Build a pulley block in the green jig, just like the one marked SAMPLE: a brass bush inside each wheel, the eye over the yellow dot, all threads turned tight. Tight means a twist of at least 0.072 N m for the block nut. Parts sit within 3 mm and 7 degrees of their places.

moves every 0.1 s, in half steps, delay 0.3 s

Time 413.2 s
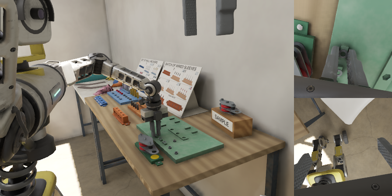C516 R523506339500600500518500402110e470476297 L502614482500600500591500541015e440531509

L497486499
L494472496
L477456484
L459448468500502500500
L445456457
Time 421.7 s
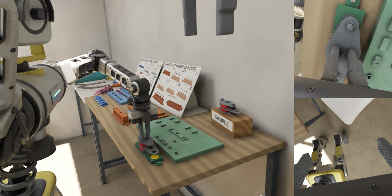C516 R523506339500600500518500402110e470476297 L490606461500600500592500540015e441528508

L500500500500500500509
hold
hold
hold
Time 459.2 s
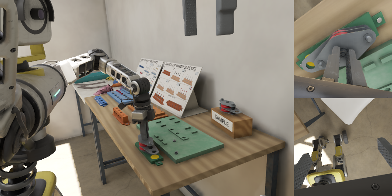C516 R523506339500600500518500402110e470476297 L490606461500600500546500589012e441527508

L498500501499618503500
L498500501498618501500e501494497
L498500501500618500500
L500500500501620502500
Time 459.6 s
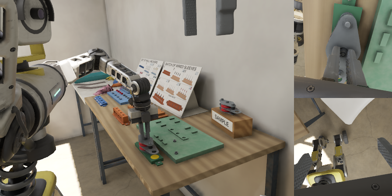C516 R523506339500600500518500402110e470476297 L490606461500600500598500522012e442527508

L501500502501620502500
L501500502501618502500e504496498
L501500502500618500500
L501500502500618500500
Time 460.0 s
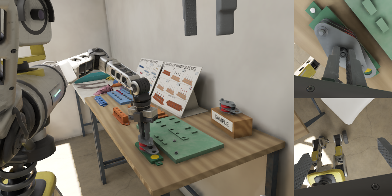C516 R523506339500600500518500402110e470476297 L490606461500600500579500439012e442526508

L501500502501618502500e505494497
L500500500501592502500
L500500500500546500500
hold
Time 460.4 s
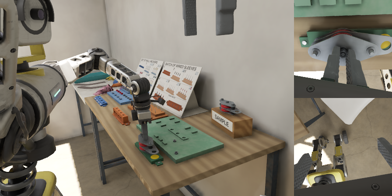C516 R523506339500600500518500402110e470476297 L490606461500600499504499400012e441526508

L500500500502502499500
hold
hold
hold
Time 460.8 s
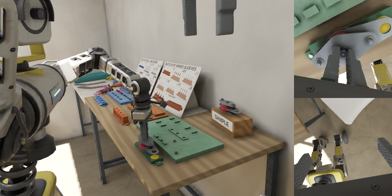C516 R523506340500600500518500402110e470476297 L490606461500600500473500404012e442525508

L501500502500500500510
L501500502500500500508
hold
hold
L500500500500474500500
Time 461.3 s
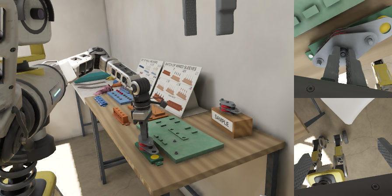C516 R523506339500600500518500402110e470476297 L490606461500600500473500404021e442525508

L500500500500428500500
L500500500500394500500e500500500
L500500500502382499500
L499500498502382499500
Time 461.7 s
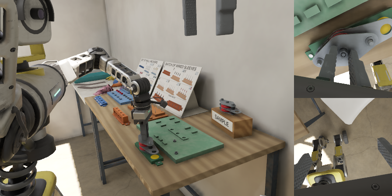C516 R523506339500600500518500402110e470476297 L490606461500600500475500403020e442525508

L497502499499382498500e499502498
L500500500499382498500
L500498500500382500500
L500500500500380500500
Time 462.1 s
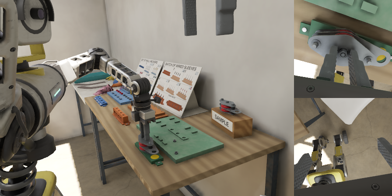C516 R523506339500600500518500402110e470476297 L490606461500600501558501418020e442526508

L500500500502380499500e502500499
L500500500502382499500
L500500500501382497500
L500500500499382498500e498500501
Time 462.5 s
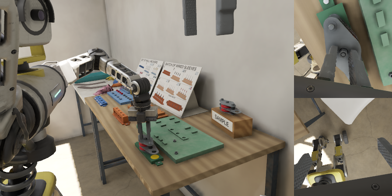C516 R523506340500600500518500402110e470476297 L490606461500600500600500492020e442527508

L500500500500382500500
L499500498500382500500
L500502500502382499500
L500500500502382499500e502500499
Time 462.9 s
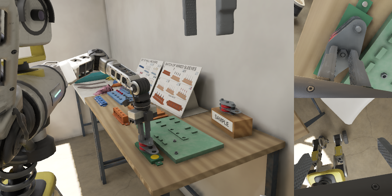C516 R523506340500600500518500402110e470476297 L490606461500600500570500571020e441527508

L500500500500382500500
L502500499499382498500
L500500500502380499500e502500499
L500500500502380499500
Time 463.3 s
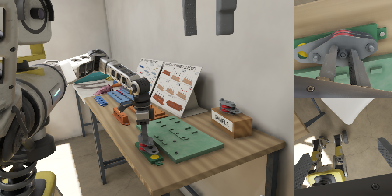C516 R523506340500600500518500402110e470476297 L490606461500600500491500600020e442528508

L500498500500382500500
L498500501500382500500e498502501
L500500500502382499500
L502500499502408499480
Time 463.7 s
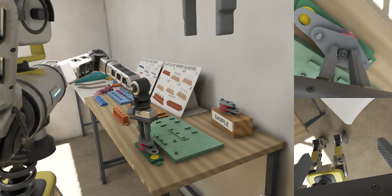C516 R523506340500600500518500402110e470476297 L490606461500600500418500557020e441528508

L500500500500454500500
hold
hold
L500500500500526500500
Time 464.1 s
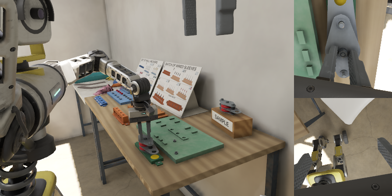C516 R523506340500600500518500402110e470476297 L490606461500600501401500486020e441529508

L500500500500572500500e500492500
L500500500500606500500
L500500500500618500500
L500500500498618501500
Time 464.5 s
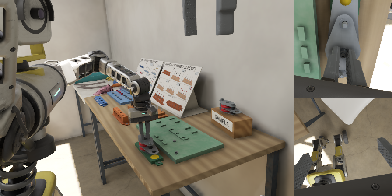C516 R523506339500600500518500402110e470476297 L490606461500600500402500481012e441529508

L500500500499618503500e504494498
L500500500501618502500
L500500500500618500500
L500500500500620500500e500496500
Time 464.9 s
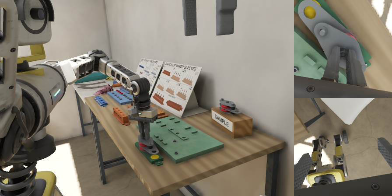C516 R523506340500600500518500402110e470476297 L490606461500600500419500559012e441528508

L500500500498620501500
L500500500500618500500
L500500500500618500500e500494500
L500500500500618500500
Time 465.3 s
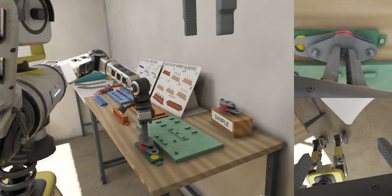C516 R523506340500600500518500402110e470476297 L490606461500600500494500600012e441527508

L500500500499618503500
L500500500501618502500
L500500500500618500500e503496497
L500500500498618501500
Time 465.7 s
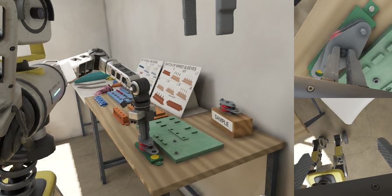C516 R523506340500600500518500402110e470475297 L490606461501600500572499569012e442526508

L500500500501620502500
L500502500501620502500
L500502500500618500500e502494499
L498502501498618501500
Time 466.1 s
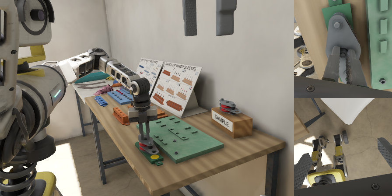C516 R523506339500600500518500402110e470476297 L490606461500600500600500500012e442526508

L500502500501618502500
L500502500501618502500
L500502500501620502500e505494497
L500500500500594500500
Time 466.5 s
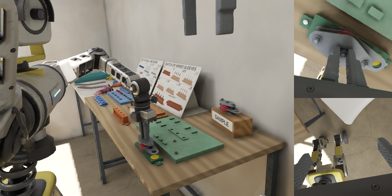C516 R523506340500600500518500402110e470476297 L490606461501600500555499417012e442526508

L500500500500546500500
hold
hold
L500500500500536500500
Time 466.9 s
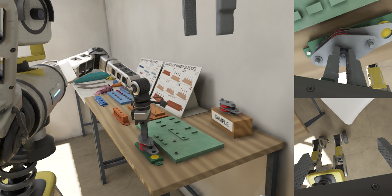C516 R523506339500600500518500402110e470476297 L490606461500600500478500402012e442525508

L500500500500566500500
L500500500500550500500
hold
L500500500500504500500
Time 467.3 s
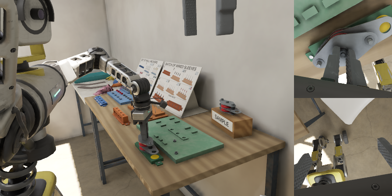C516 R523506339500600500518500402110e470476297 L490606461500600500464500407012e442525508

hold
hold
L500500500500500500510
L500500500500500500508
